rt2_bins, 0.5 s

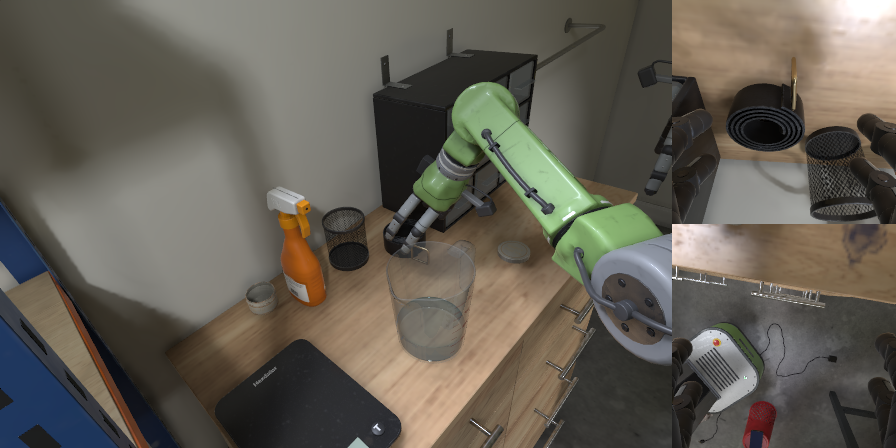R 596 56 180, 3 12 -99, 83 -56 -5, 126, tips 18 -74 147, 18 74 147, -18 74 147, -18 -74 147. L 646 429 83, 29 35 -89, -77 64 0, 104, tips 18 60 147, 18 -60 147, -18 -60 146, -18 60 146. Camera 31 494 535, 81 11 -57, 4 -99 -14

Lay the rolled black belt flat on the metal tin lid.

0 128 128 128 128 128 128 0 128 128 128 128 128 128 128 128 128 128 128 128 153 142 93 135 122 113 44 128 128 128 128 128 128 128 128 128 128 128 128
